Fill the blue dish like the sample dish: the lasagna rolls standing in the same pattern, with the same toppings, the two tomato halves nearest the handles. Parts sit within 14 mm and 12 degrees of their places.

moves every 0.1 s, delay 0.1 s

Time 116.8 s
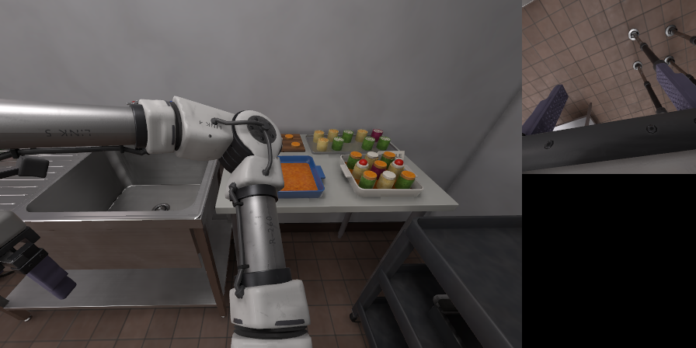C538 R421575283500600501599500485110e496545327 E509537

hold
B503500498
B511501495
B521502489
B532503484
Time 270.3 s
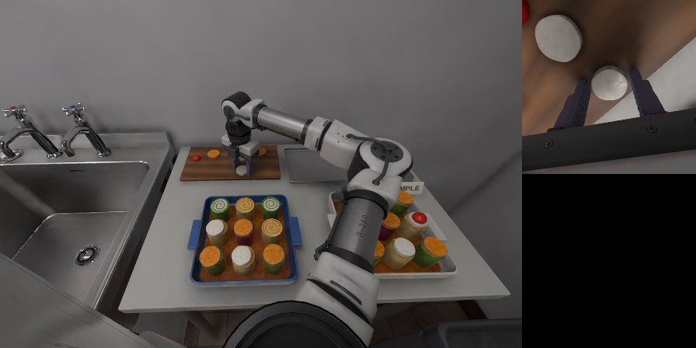C546 R484626378500600500583500444046e556570322 E522545

R500500500500500500497
hold
R500500500500500500497
hold
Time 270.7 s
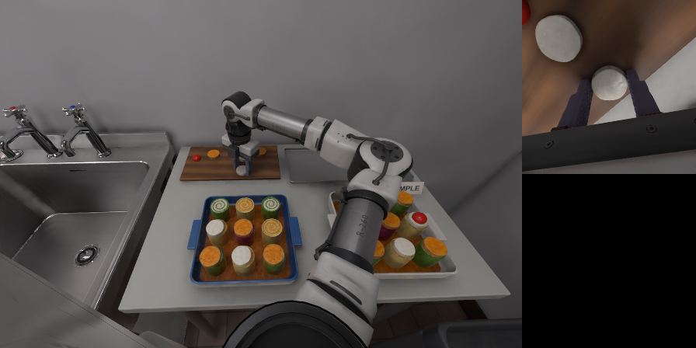C546 R484626378500600500583500444041e556570322 E522545

R500500500500500500497
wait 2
R500492500
R501482499
R503471493
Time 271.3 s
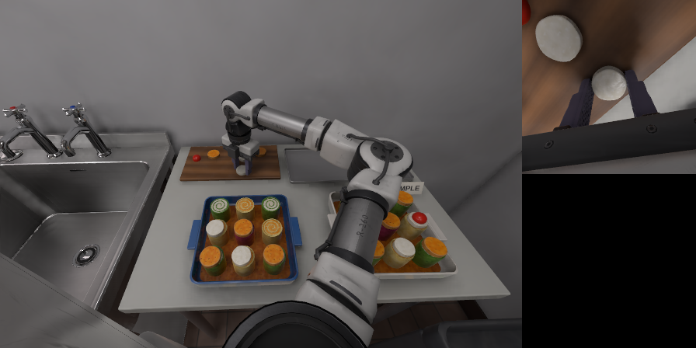C546 R484624378500600500583500444040e556569321 E522545

R506463485
R510465473
R514473463
R517482456
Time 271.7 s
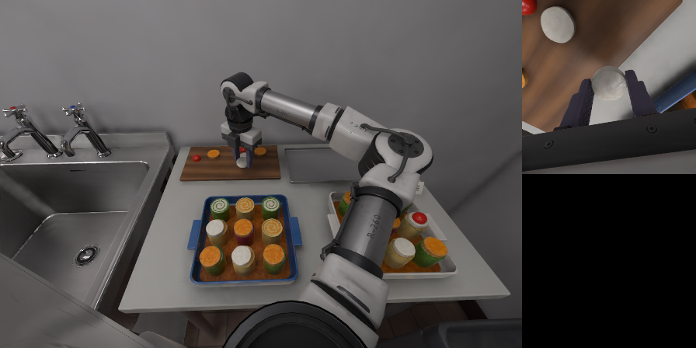C546 R487611371500600501583500444040e560562317 E522545

R518488453
R518494452
R517497452
R518499452
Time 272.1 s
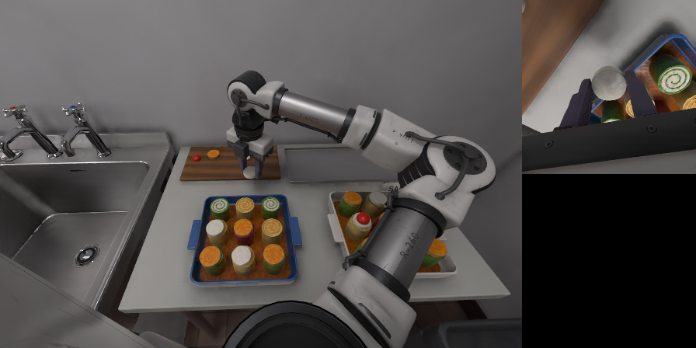C546 R494605352500600501583500444040e572559305 E522545

R518501451
R518502451
R517502451
R515504457
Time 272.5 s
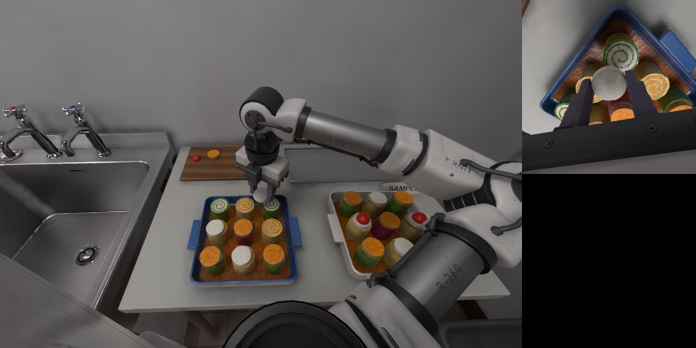C546 R502605331500600501583500444040e583559291 E522545

R512507466
R507506480
R503503492
hold
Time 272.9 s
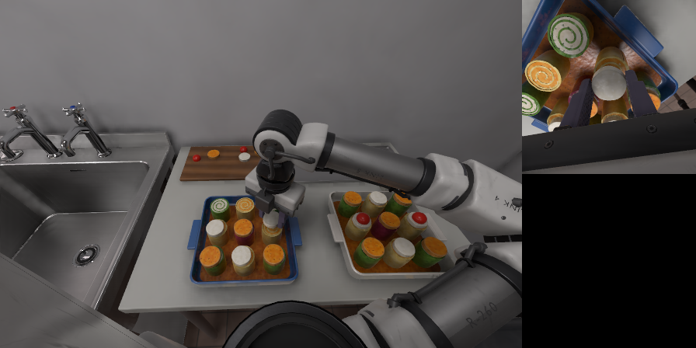C546 R507607317500600500583500444040e589562280 E522545

R500500500
hold
R500505500
R500513500
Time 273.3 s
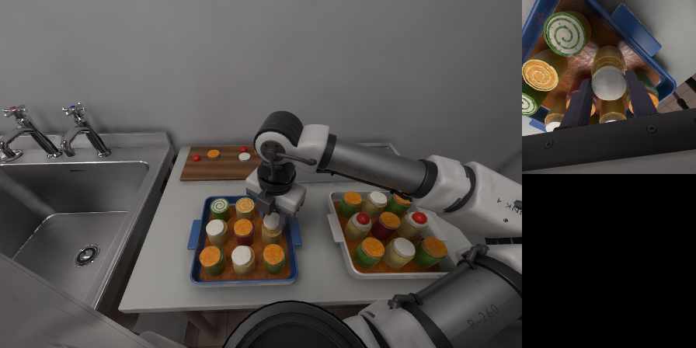C546 R508608316500600500583500444040e589562279 E522545

R499515500
R499511500
R500506499
hold
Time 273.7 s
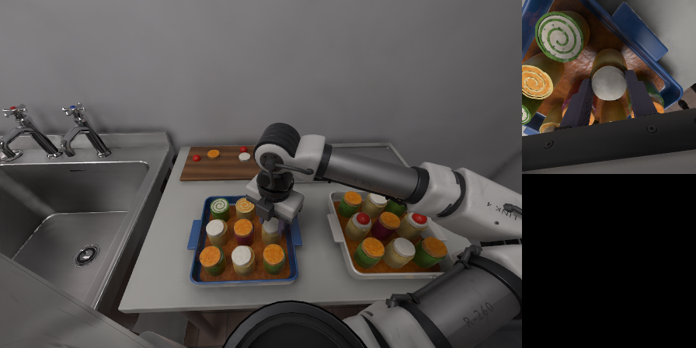C546 R507613316501600500583499444040e590564280 E522545

R500500500
hold
R500500500500500501518
R500500500
hold
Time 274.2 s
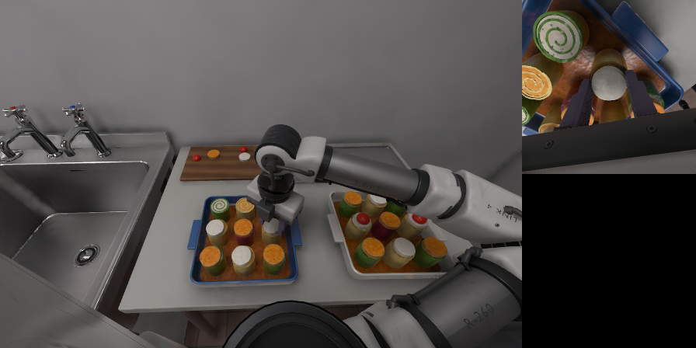C546 R507613316500600500583500444040e590565279 E522545

hold
hold
hold
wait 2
R500488502500500500503
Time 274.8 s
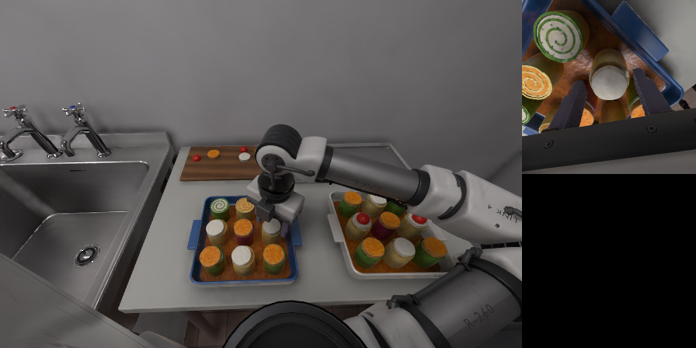C546 R507613316500600500583500444058e590565279 E522545

R500477507
R498479525
R497489545
R496496555
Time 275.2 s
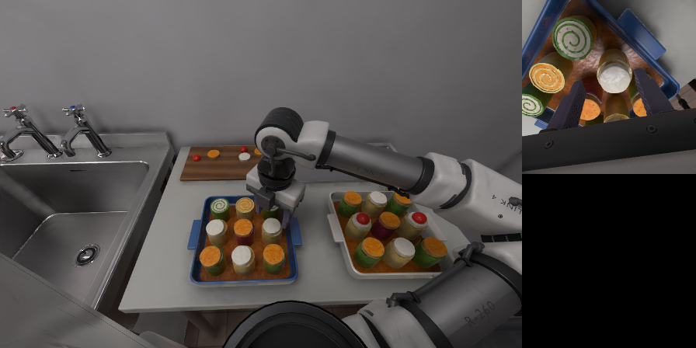C546 R507606321499600500583500444061e588562282 E522545

R497499556
R497500556501500499500
R497501557
R496501557
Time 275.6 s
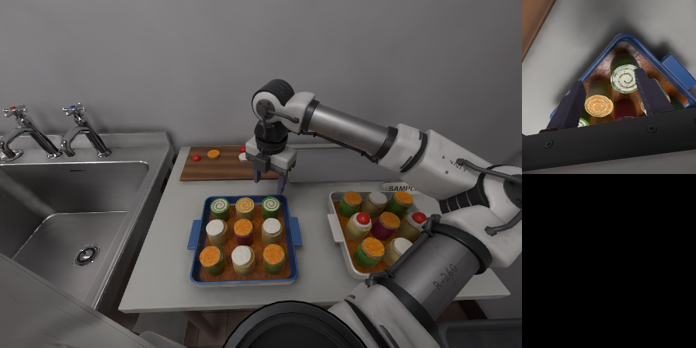C546 R505605344500600499583500444061e581561295 E522545

R496501556
R497501556
R497502557
R496505557
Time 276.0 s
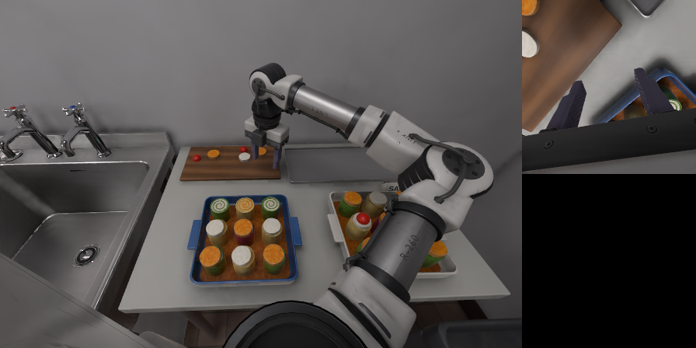C546 R504605369500600500583500444061e570562308 E522545

R496508556
R497515554
R497521550
R498527536
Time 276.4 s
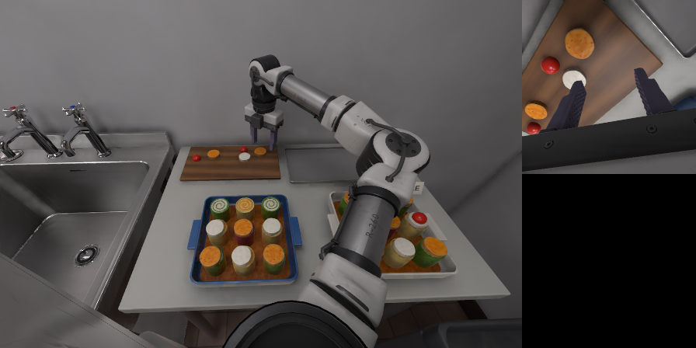C546 R502608392500600500583500444061e556564320 E522545

R499528520500500499500
R500519508
R499507503501500500500
hold
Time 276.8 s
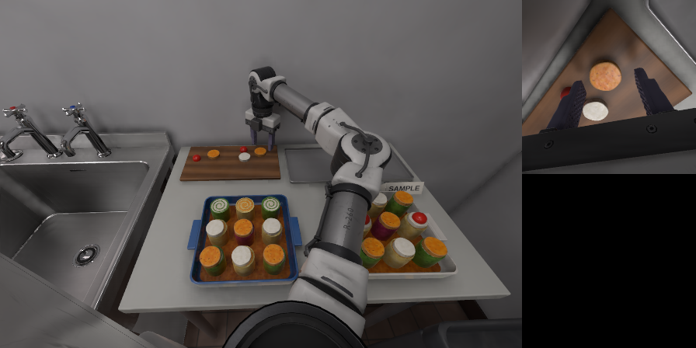C546 R501618403500600499583499444061e548569326 E522545

R500500500
R500501500500500500497
R498506499
R496512499
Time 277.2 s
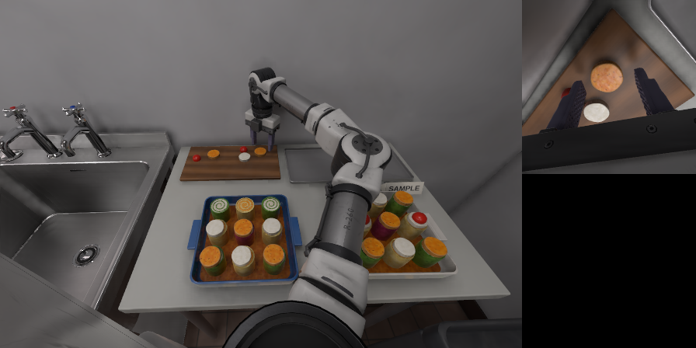C546 R501618403500600500583500444061e548569326 E522545

R496514499500500500497
R498513500
R500510500500500500497
R500507500
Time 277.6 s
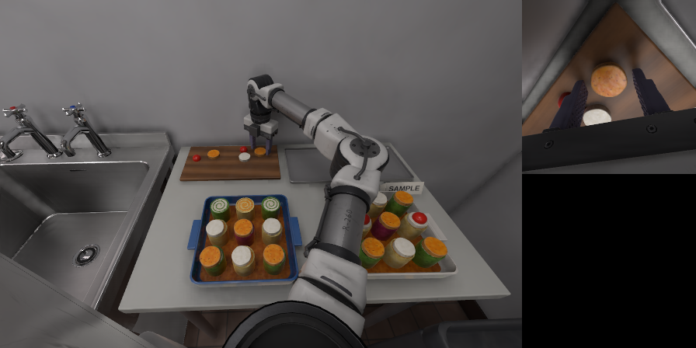C546 R500623403500600500583500444056e548572326 E522545

R500504500500500500497
hold
R500500500500500500497
hold
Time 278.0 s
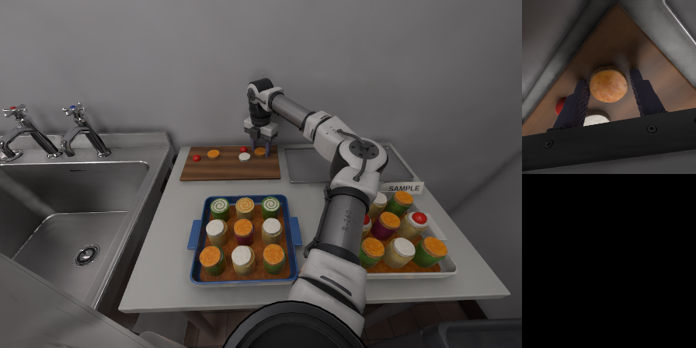C546 R500626403500600500583500444050e549573326 E522545

R500500500500500500497
hold
R500500500500500500497
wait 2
R500489499
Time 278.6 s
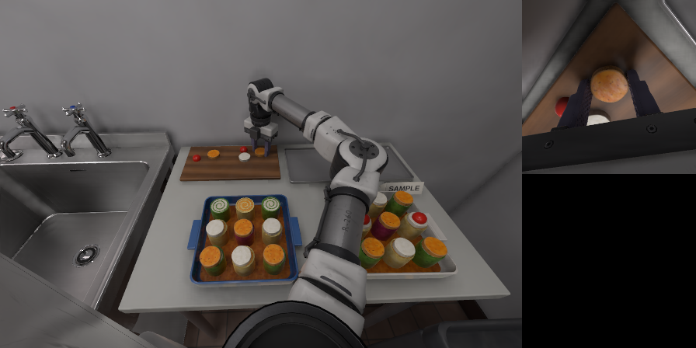C546 R500625403500600500583500444044e549573326 E522545

R500477497
R501466489
R502462478
R504467465
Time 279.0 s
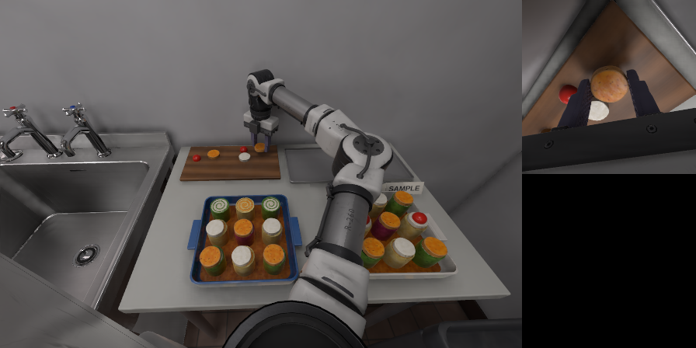C546 R500617401500600500583500444043e550568325 E522545

R505476455
R506485450
R505491448
R505495446
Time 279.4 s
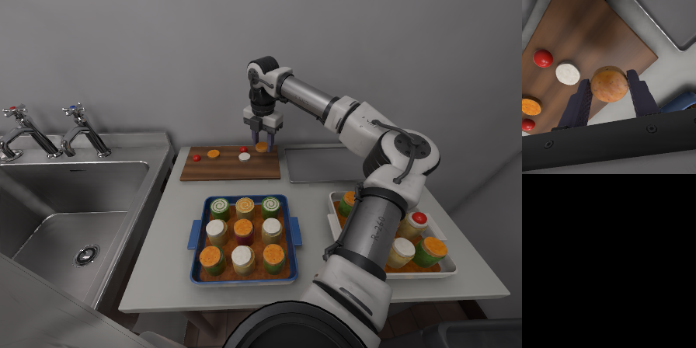C546 R502607386500600501583500444043e562562316 E522545

R505498445
R506500446500500501500
R506501446
R505501446
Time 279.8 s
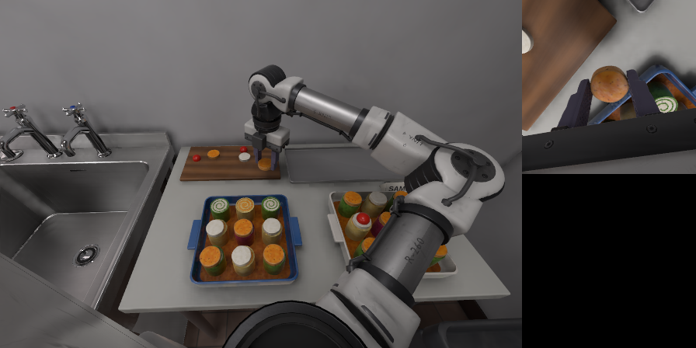C546 R504605360500600501583500444043e575560303 E522545

R504502448
R504505456
R503507466
R502505481
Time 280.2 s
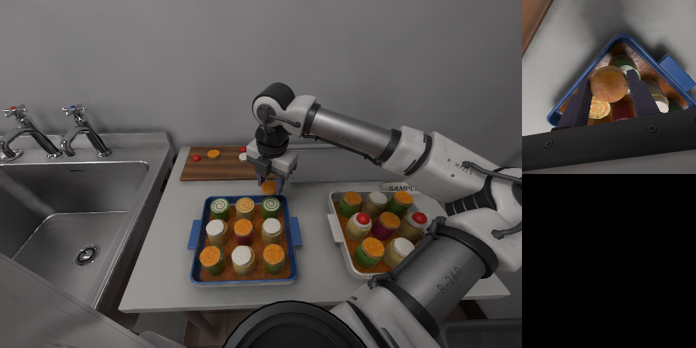C546 R507606338500600501583500444043e583561291 E522545

hold
hold
R500500500499500500500
R500502500
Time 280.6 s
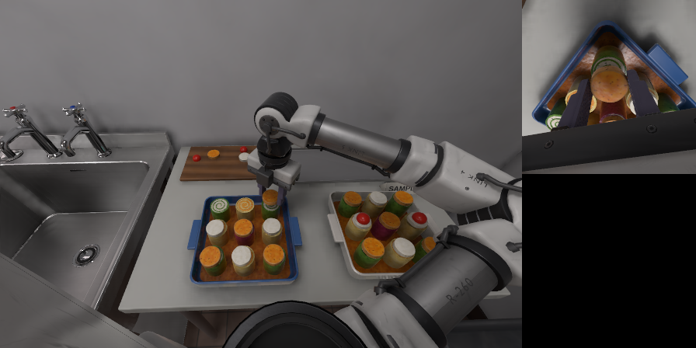C546 R507607334500600501583500444043e585562288 E522545

R499508499
R499515499
R499514499
R499509499
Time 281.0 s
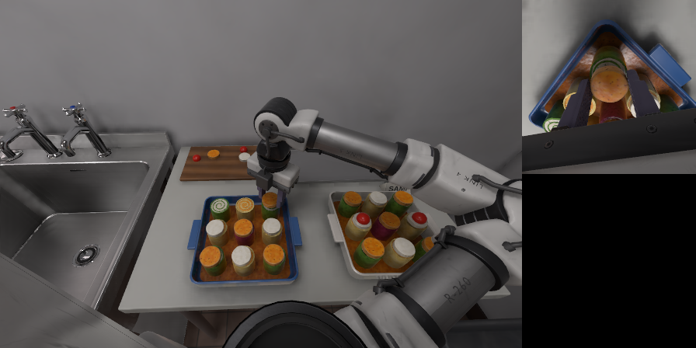C546 R507611333500600500583500444043e585563288 E522545

R500504500
hold
hold
hold
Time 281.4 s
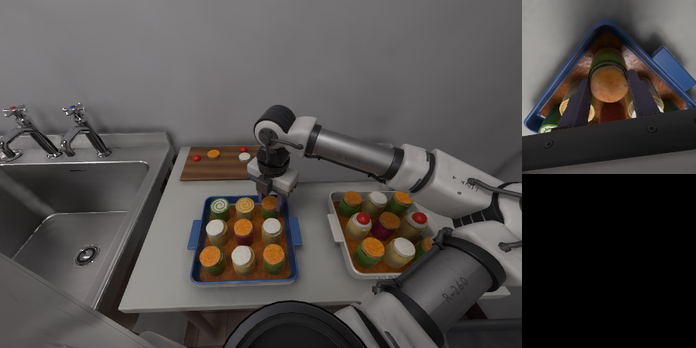C546 R507613333500600500583500444043e586564288 E522545

R500500500500500500518
hold
hold
hold
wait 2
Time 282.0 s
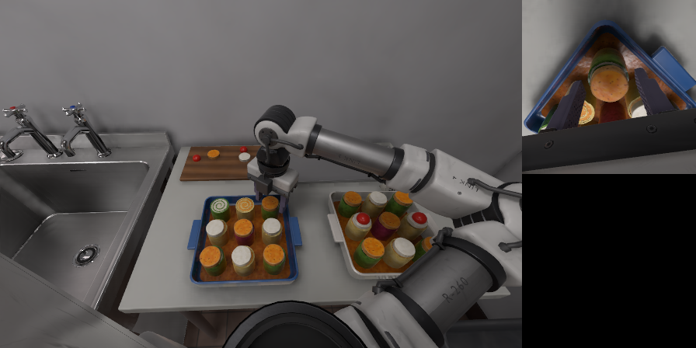C546 R507613333500600500583500444061e586564288 E522545

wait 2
R500488500500500500497
R499478504
R493480520500499500500
R487489538500498500500
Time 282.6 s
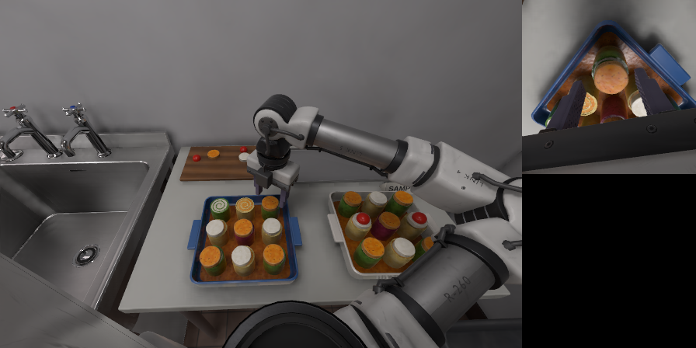C546 R506607335500600500583500444058e585562289 E522545

R485496547500498500500
R485498548
R484499547501498500500
R484500548501497500500
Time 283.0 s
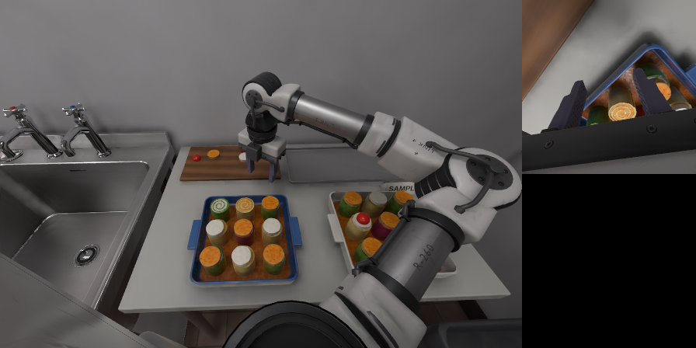C546 R500605354500600500584500446058e576560302 E522545

R484502548
R485503548500498500500
R485506548500498499500
R485509547501498499500
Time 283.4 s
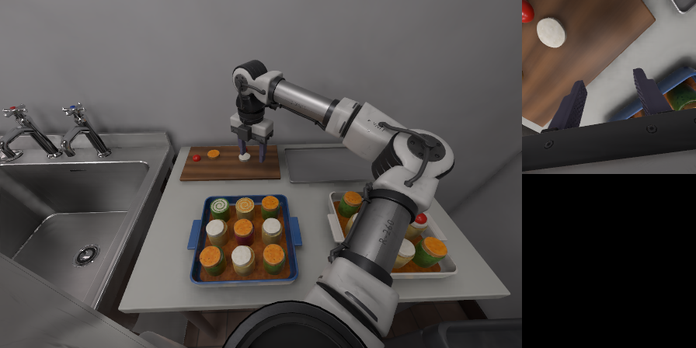C546 R493605375500600499586500450058e563561315 E522545

R485515545501498500500
R487521541501498500500
R491526529501498500500
R495527516501498500500
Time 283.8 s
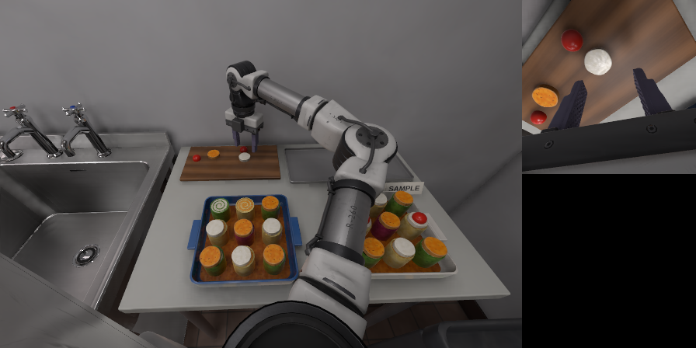C546 R487612393500600499588500452058e548564325 E522545

R498517507
R499506502
hold
hold
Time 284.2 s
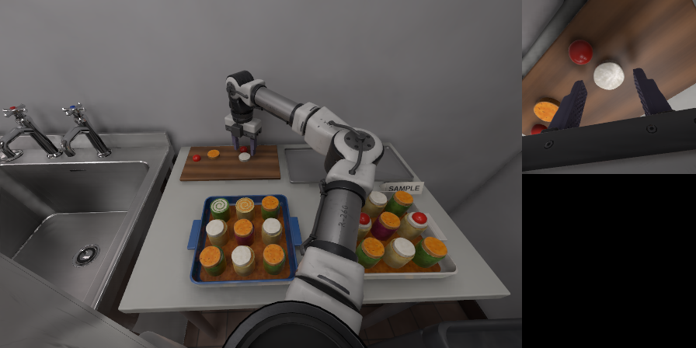C546 R486618395500600500588500453058e545568327 E522545

R500510500500500500497
R499519499
R499519499
R499513499500500500497
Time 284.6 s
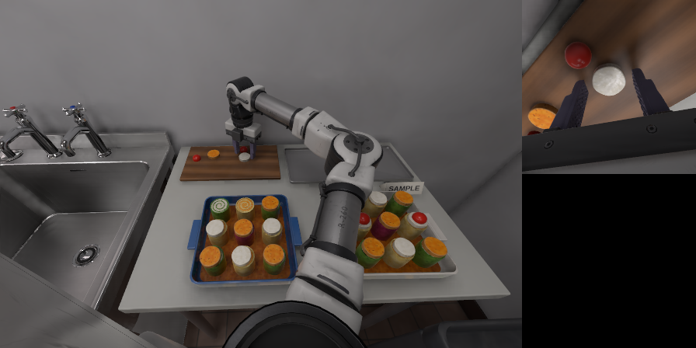C546 R485623395500600500588500453055e546570327 E522545

hold
R500501500500500500497
hold
R500500500500500500497
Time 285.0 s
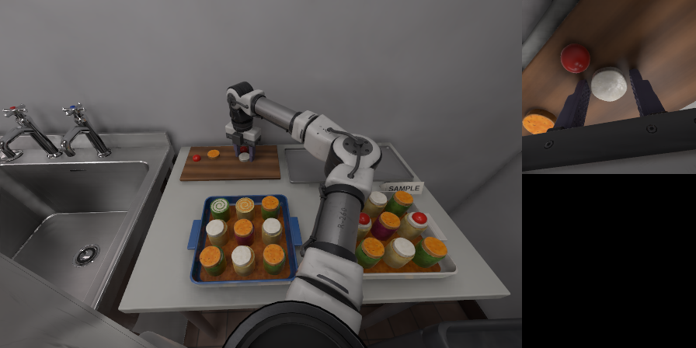C546 R485625395500600500588500453049e546572327 E522545

hold
R500500500500500500497
hold
R500500500500500500497
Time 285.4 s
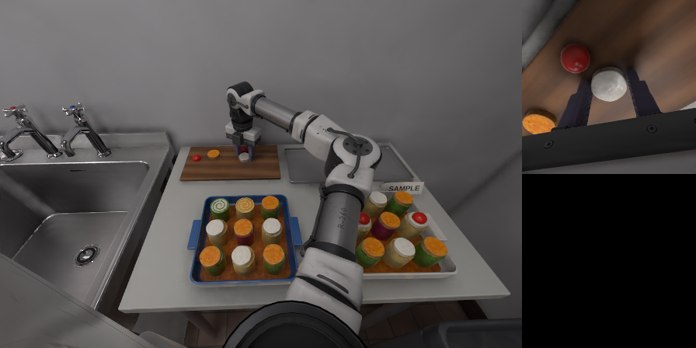C546 R485626395500600500588500453043e546572327 E522545

hold
R500500500500500500497
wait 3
R500490500
R500479498
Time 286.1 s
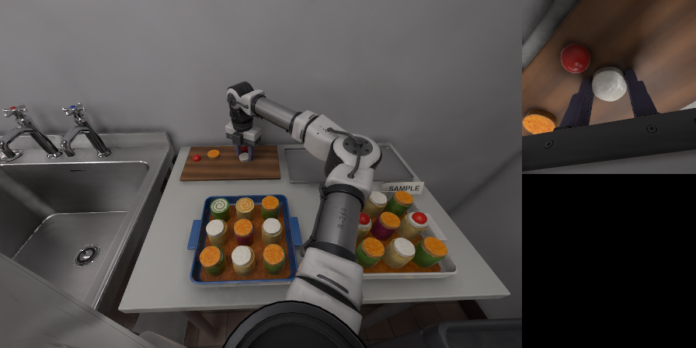C546 R485626395500600500588500453040e546572327 E522545

R500468491500502500500
R501464482500504500500
R503467471500504500500
R504475461500504500500
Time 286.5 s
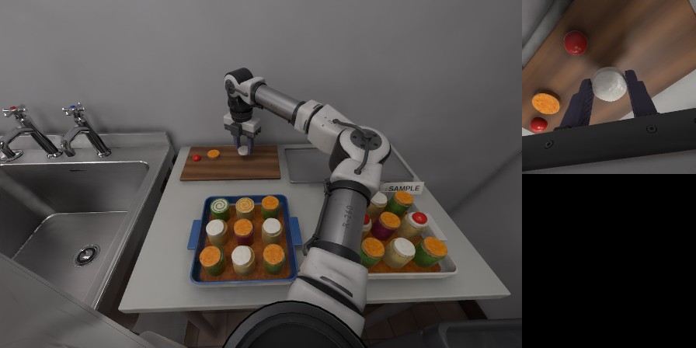C546 R485613391500600500587500451040e548565325 E522545

R503483455500504500500
R503489452499504500500e526497482
R503495451499504501500e526499481
R503498451499504501500
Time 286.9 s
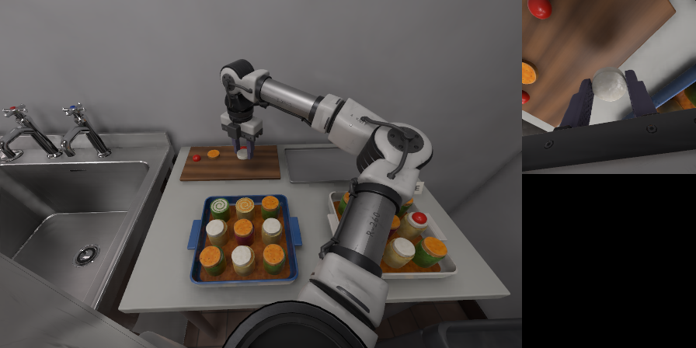C546 R487605373500600501584500446040e558561318 E522545

R503500450499505500500
R503501450499505500500
R503501451499504500500
R504502452500504500500
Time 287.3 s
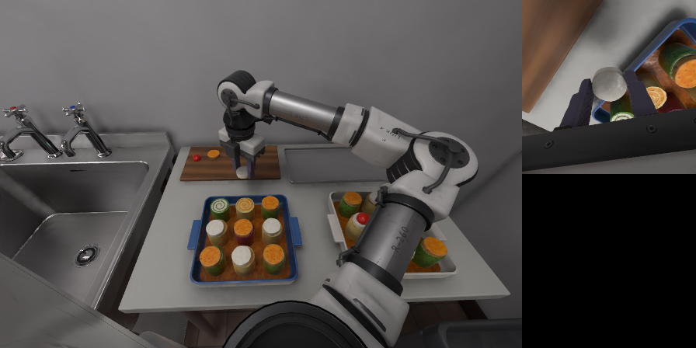C546 R488605354500600501581500441040e568559309 E522545

R503505459500504500500
R502507469499503501500
R500505483
hold
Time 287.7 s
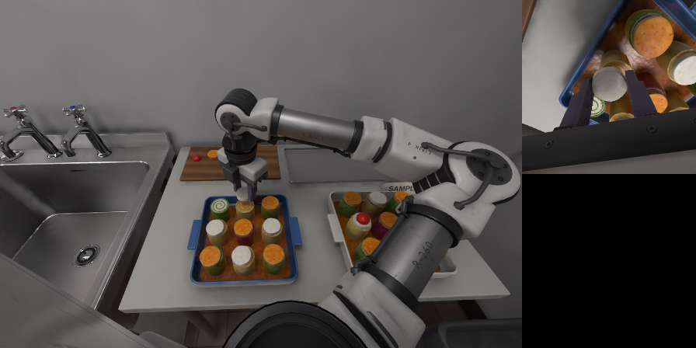C546 R490607334500600501577501436040e575558302 E522545

hold
R500500500
R500502500
R500508500
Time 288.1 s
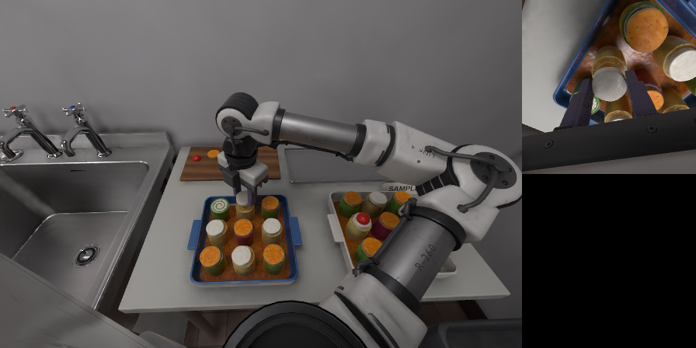C546 R490607333500600500577500436040e575559302 E522545

R499515499
R499514499
R499509500
R500505500
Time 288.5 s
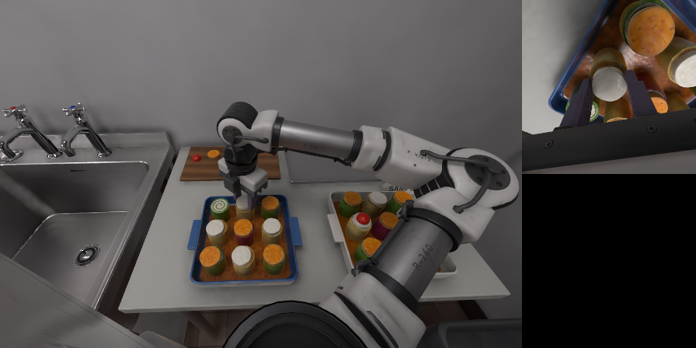C546 R490612333500600500577500436040e575561302 E522545

hold
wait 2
R500500500500500500518
hold
hold
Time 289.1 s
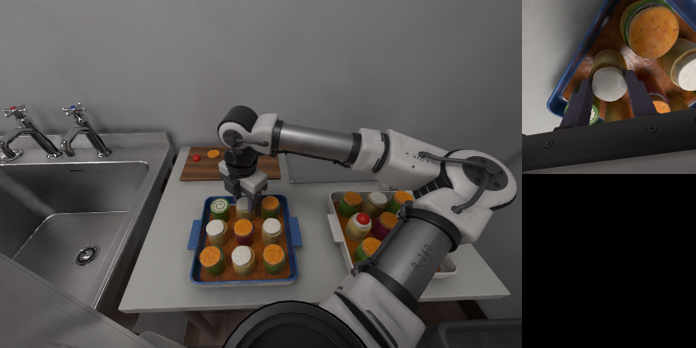C546 R490614333500600500577500436040e576561302 E522545

hold
hold
hold
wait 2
R499487501500500500503
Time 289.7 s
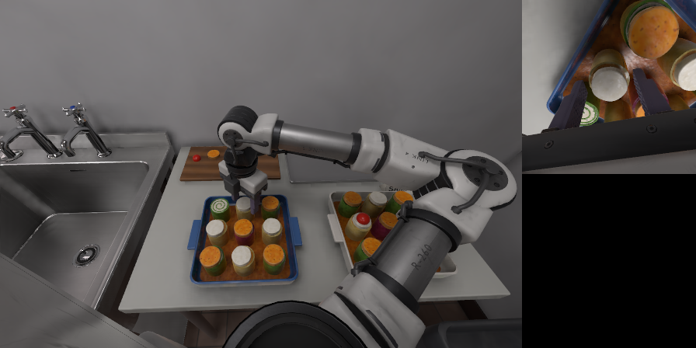C546 R490614333500600500577500436058e576561302 E522545

R497476506
R489479523
R481490540
R476497549500500499500
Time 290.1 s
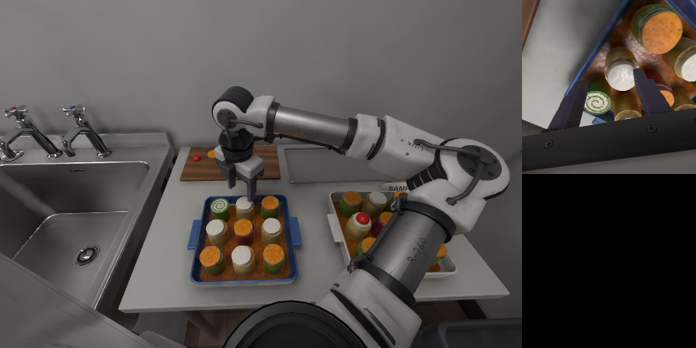C546 R486606340499600500577500436061e572558305 E522545

R475499550
R475499550
R475501550
R475502550
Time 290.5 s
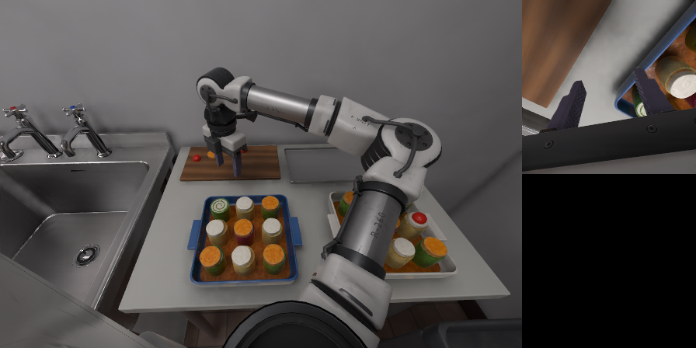C546 R476605361500600500577500436061e558557317 E522545

R475503550
R475504550
R476508550
R476515548
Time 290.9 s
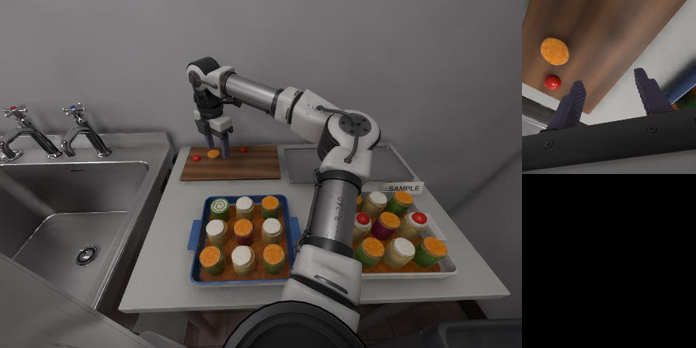C546 R465606382500600499577500436061e540559328 E522545

R478521544
R484527532
R491528519
R497519508
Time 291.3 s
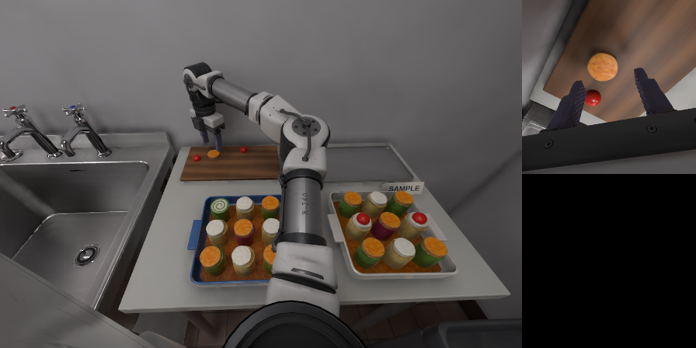C546 R457615398500600500577500436061e522565334 E522545

hold
hold
hold
R501510500500500500497
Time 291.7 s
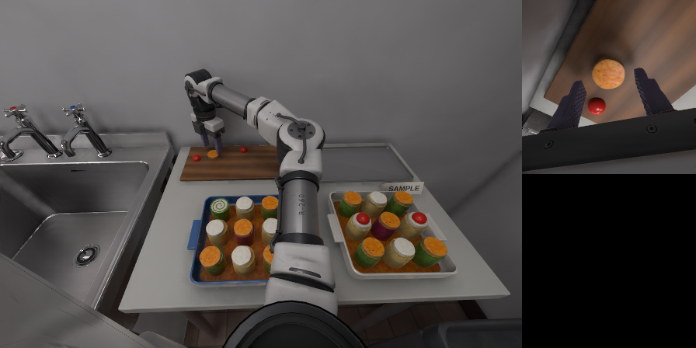C546 R456618399500600500577501436061e520567335 E522545

R501519501
R501519501
R501512500
R501506499
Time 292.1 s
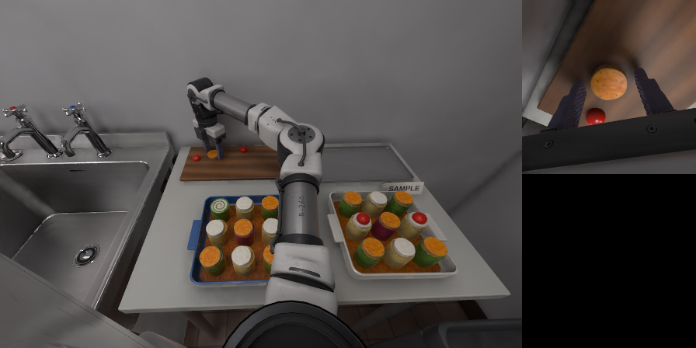C546 R456624399500600500577500436059e521570335 E522545

R500503500500500500497
hold
R499500500500500500497
hold
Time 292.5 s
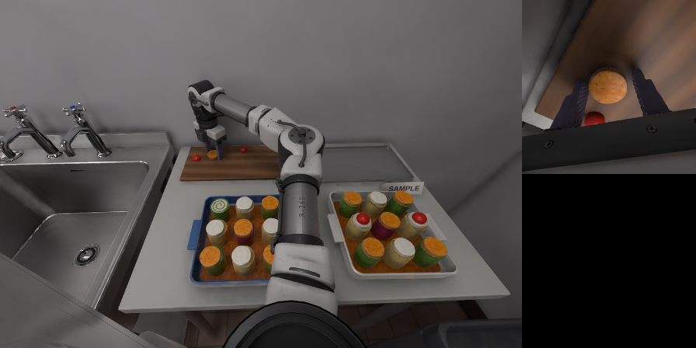C546 R457626399500600500577500436052e521571335 E522545

R500500500500500500497
hold
R500500500500500500497
hold
